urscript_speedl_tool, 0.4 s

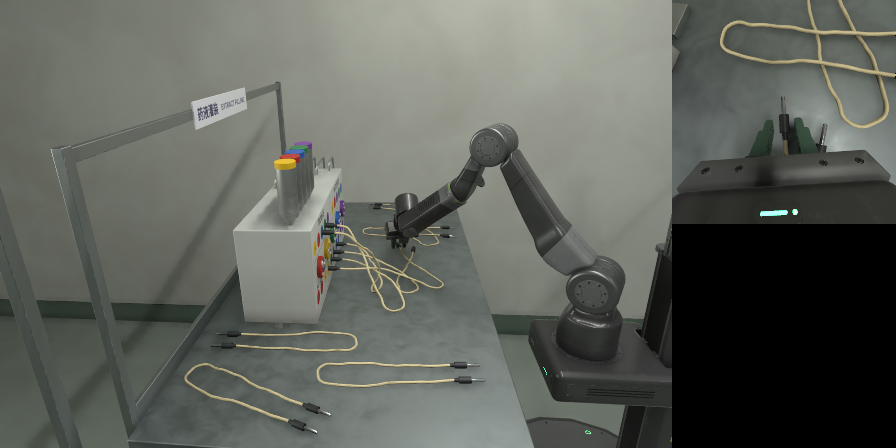R 194 670 1529, -5 82 57, 100 -1 9, 30. Base. Camera 686, -2 36 93, 100 5 0

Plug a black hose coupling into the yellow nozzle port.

speedl(in_tool([0.003, 0.002, 0.001, 0.00, 0.00, 0.00]), a=5)
rq_move(255)
set_base([0.000, 0.000, 0.000])
